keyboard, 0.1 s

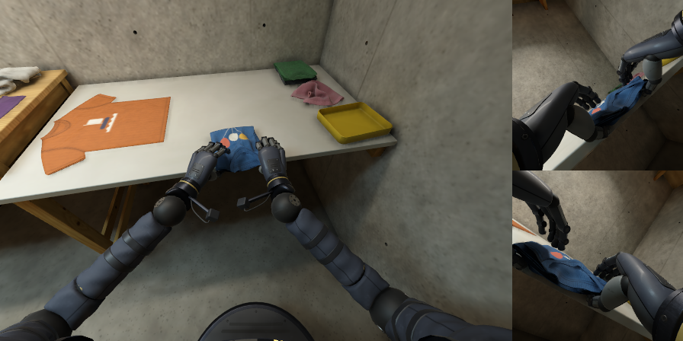R 15 451 463, -16 58 80, -12 -82 56, 41, tips 15 18 124, 21 73 125, 4 75 125, -12 78 122, -28 90 109. L -102 451 436, 34 58 74, -24 82 -53, 49, tips 15 -13 125, 21 -79 126, 4 -76 125, -13 -79 122, -28 -72 109. Base. Head 0 49. Camera 476, 0 75 66, 100 0 0

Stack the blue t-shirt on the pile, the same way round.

R> s1 x7 thumb 0 2 0 index 0 -2 0 middle 0 -2 0 ring 0 -2 0 L> f1 s1 x9 thumb 0 -2 0 index 0 1 0 middle 0 2 0 ring 0 2 0 little 0 1 0
